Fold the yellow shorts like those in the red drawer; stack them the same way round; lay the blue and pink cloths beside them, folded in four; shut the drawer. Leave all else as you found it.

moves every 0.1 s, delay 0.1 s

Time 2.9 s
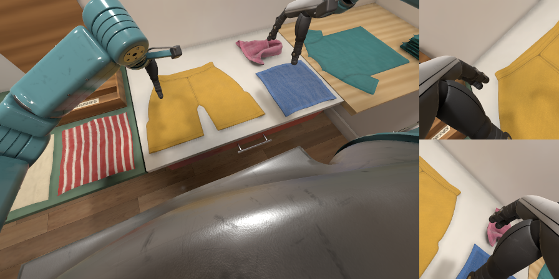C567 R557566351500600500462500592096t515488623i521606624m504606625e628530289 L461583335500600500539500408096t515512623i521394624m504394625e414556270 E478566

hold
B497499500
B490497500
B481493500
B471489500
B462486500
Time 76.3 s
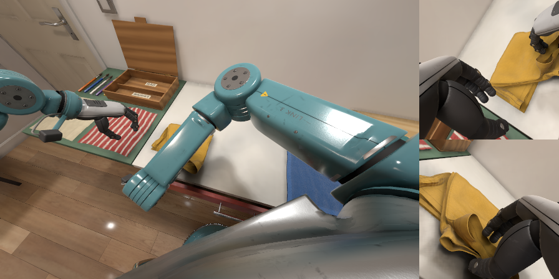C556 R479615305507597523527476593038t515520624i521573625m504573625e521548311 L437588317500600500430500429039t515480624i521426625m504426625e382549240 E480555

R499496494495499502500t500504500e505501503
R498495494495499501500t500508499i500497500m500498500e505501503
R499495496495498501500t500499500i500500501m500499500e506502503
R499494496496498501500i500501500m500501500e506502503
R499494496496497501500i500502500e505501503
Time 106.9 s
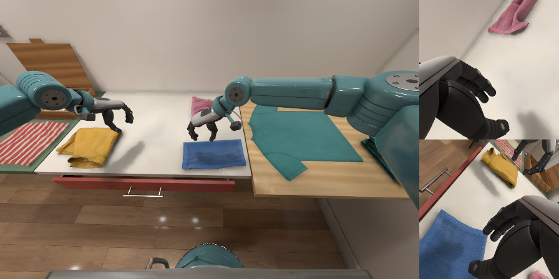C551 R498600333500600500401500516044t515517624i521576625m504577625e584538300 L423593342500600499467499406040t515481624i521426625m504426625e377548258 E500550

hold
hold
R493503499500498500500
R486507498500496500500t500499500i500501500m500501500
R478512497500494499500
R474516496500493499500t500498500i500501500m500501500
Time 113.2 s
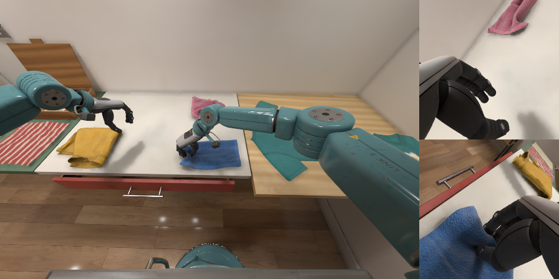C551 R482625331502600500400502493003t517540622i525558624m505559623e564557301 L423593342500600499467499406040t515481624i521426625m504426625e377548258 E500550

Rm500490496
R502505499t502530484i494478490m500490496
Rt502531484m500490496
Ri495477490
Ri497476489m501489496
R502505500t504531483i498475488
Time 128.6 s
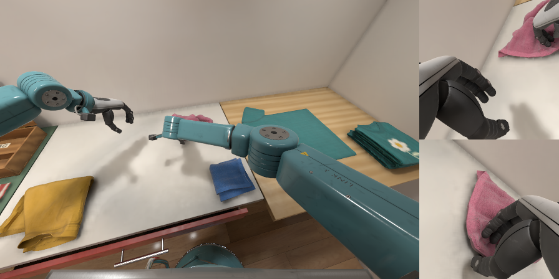C551 R473625354500600507503493600028t515527623i521568624m504570624e537563293 L423593342500600499467499406040t515481624i521426625m504426625e377548259 E500550

R500503500498500500500t503525490i500483494m500489497
Rt502519492i500486495m501489498
Ri500487495
R500503500t502510496i499487495m500495500
Rt502506499i499489497m500498501
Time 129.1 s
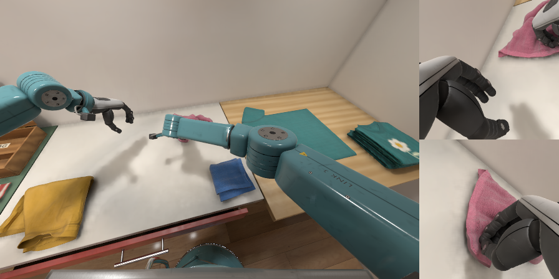C551 R473625354501600505503495600000t516550617i521556622m505557621e536563293 L423593342500600499467499406040t515481624i521426625m504426625e377548258 E500550

Rt501500502i499493499m500500502
R500504499t500496503i499496500
Rt500496502m500501502
R500504500t500495502i499499499m500502502
Rt500488504i500504501m500503503
Rt500488504
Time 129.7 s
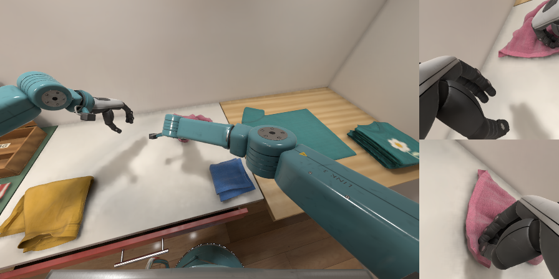C551 R473625354501600506503494600000t516546620i521555624m505556622e536563293 L423593343500600499467499406040t515481624i521426625m504426625e377548259 E500550

Rt500492503i500502501m500505503
Rt500501500i500499500m500504502
R501504500t500507498i500495498m500502501
Rt502515494i500490496m500499500
Rt503523489i499485493m500495498
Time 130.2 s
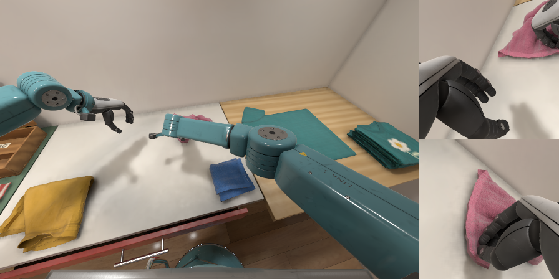C551 R473625354500600505503495600000t516542622i521555624m505556623e536563293 L423593343500600499467499406040t515481624i521426625m504426625e377548259 E500550

R500504501t504526485i499483491m500493497
Rt505526485i498482491m500493497
Ri499481491
Rt506525486m501492498
Rm501492497
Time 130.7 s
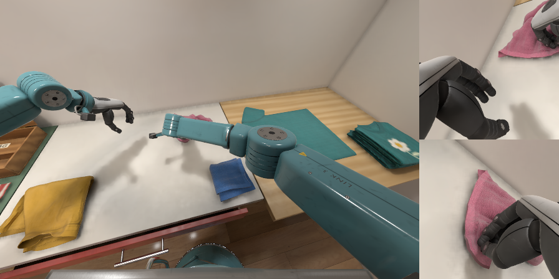C551 R473625355500600505503495600000t513548620i522551623m504555622e536563293 L423593343500600499467499406040t515481624i521426625m504426625e377548259 E500550

Rt506525486i497482491
Rt506526485i497482490m500491496
hold
Ri497481490
R501500500
R501498500
R501497500t506522488i498485492m501493497
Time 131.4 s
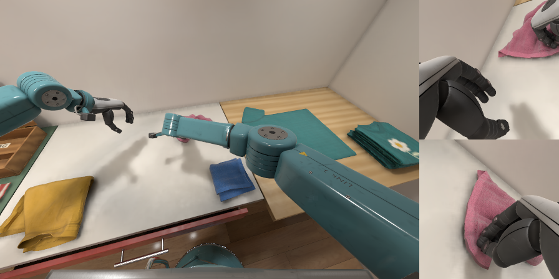C551 R473624354500600505503495600000t513548620i522550623m504555623e536563293 L423593342500600499467499406040t515481624i521426625m504426625e377548258 E500550

R501496499t504503498i499500498m500504500
R501495499t502480504i500517502m500516502
R501495500t503470504i501521501m500519502
R501496499t502473504i500519502m500515502
R500497497501500500500t500486501
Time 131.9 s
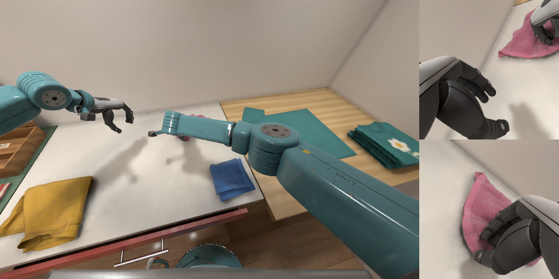C551 R474622354500600505503495600026t515528624i521568625m504570625e537562294 L423593342500600499467499406040t515481624i521426625m504426625e377548258 E500550

R500497495t500495500
R500498494501500501500
R500499495501500501500
R500500496501500500500
R500501497
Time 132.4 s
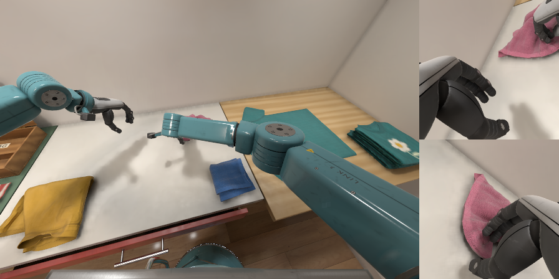C551 R474621352499600507503493600040t515519624i521574626m504574625e540562295 L423593342500600499467499406040t515481624i521426625m504426625e377548258 E500550

R500503499
R500504500
R499506500
R500505500
R500503500
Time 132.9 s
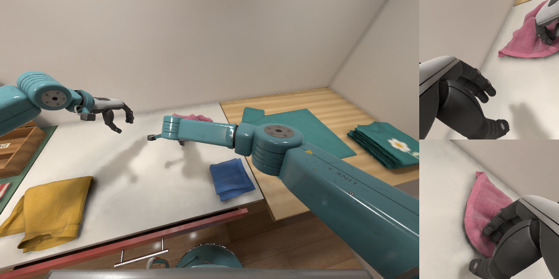C551 R474623351500600507503493600040t515519624i521574626m504574625e540563294 L423593342500600499467499406040t515481624i521426625m504426625e377548258 E500550

hold
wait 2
R500501500
R500503500
R500505501
R500506501
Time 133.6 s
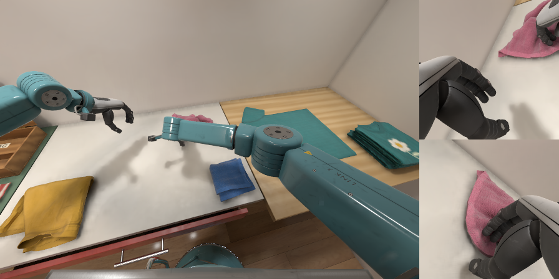C551 R474624351500600507503493600040t515519624i521574626m504574625e540564294 L423593342500600499467499406040t515481624i521426625m504426625e377548258 E500550

R500506500
R500506500
hold
hold
hold
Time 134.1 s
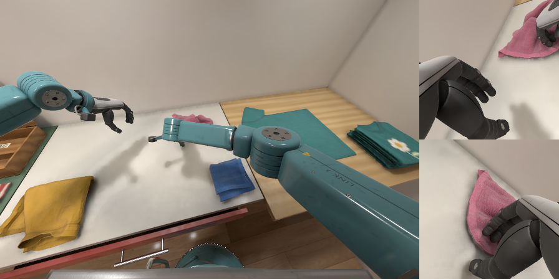C551 R473625352500600507503493600040t515519624i521574626m504574625e539564294 L423593343500600499467499406040t515481624i521426625m504426625e377548259 E500550

hold
Rt501502500i500498499
R501506500501500500500t501508499i500494499m500498500
R501505500t501516497i500490498m500496499
R501505501t503527493i500484496m500492498
R501504501501500500500t502525493i499485496m500491498
Rt502521492i499485495m500490498
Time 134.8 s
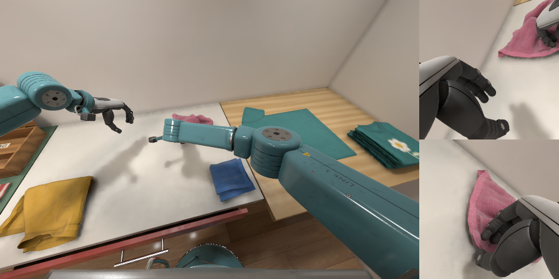C551 R474625352500600509503491600011t516539620i521561622m504569623e539565293 L423593342500600499467499406040t515481624i521426625m504426625e377548258 E500550

R500504500501500500500t502516493i499487496m501490498
Rt501509497i500491498m500493499
R500504500501500500500t501506499m500495500
R500505499501500500500t501503500i500493498m500497501
R501505500501500500500t501502501i500494499
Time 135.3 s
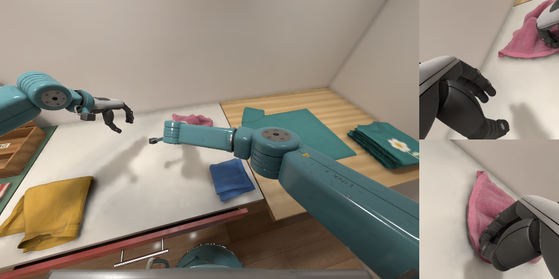C551 R474625353500599511502489599000t516547618i521556623m504558622e539565293 L423593342500600499467499406040t515481624i521426625m504426625e377548259 E500550

R501506500501500500500t500498502i500497500m500499502
R501506499501500500500t500500501i500495499
R501506499501500500500t500499501i500496499
R501506500501500500500t500504499i500493498m500498501
hold
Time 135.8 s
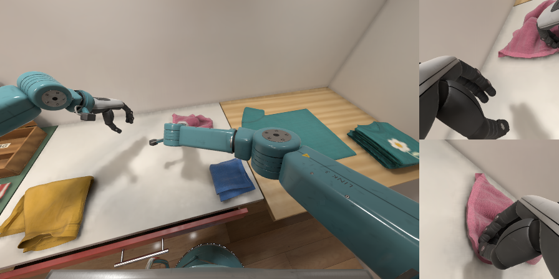C551 R474625353500599515502485599000t516545621i521555624m504556622e540565293 L423593343500600499467499406040t515481624i521426625m504426625e377548259 E500550

Rt501513494i499488495m500496499
Rt502516492i498486493m500495498
R500506500t503523487i498481490m501492497
Rt505523487i499480490
Ri499480490
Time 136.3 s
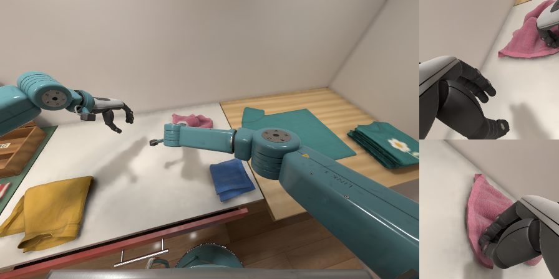C551 R474625353500599516502484599000t514550619i521554623m505552621e540566293 L423593343500600499467499406040t515481624i521426625m504426625e377548259 E500550

Rt505521488i498479490m500494498
Rt505521488m500493498
hold
Rt505522487i497479489
R500506499m500493497
hold
R500500500500500500500t505521487
R501496500499501500500t504514493i498485493m501497499
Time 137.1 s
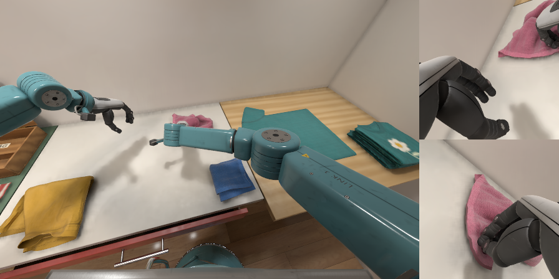C551 R473625354500599516502484599000t514551619i521553624m504551622e539565293 L423593343500600499467499406040t515481624i521426625m504426625e377548259 E500550

R501491499499500500500t502497502i499496499m500503502
R501483499499498500500t501480505i501509501m500513503
R501477500499494500500t501486505i503503501m500507503
R500475501498489499500t501483503i501508500m500510501
R500477500498485499500t500494501i501503500m500502500
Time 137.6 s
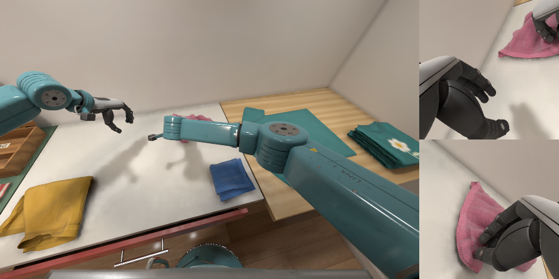C551 R474617353499599514497486599009t515536624i521560626m504560625e543563295 L423593342500600499467499406040t515481624i521426625m504426625e377548258 E500550

R501479500498483499500t500492500i500507500m500507500
R502481500497483499500t500498500i500502500m500502500
R501482500497483500500t500493500i500506500m500506500e517486507
R501483499497483500500t500498500i500502500m500502500
R502486499497483499500t500493500i500507500m500507500
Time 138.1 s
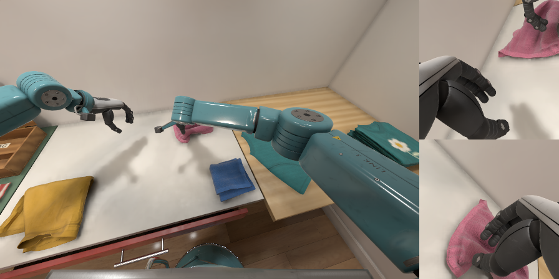C551 R474607353497600509467490594025t515527624i521567625m504567625e552556299 L423593342500600499467499406040t515481624i521426625m504426625e377548258 E500550

R502488499497483499500t500498500i500502500m500502500
R502492499498485499500t500493500i500507500m500506500
R502494500498488500500t500498500i500502500m500502500
R501497499498491500500t500493500i500507500m500507500
R502499500499493500500t500491500i500509500m500509500
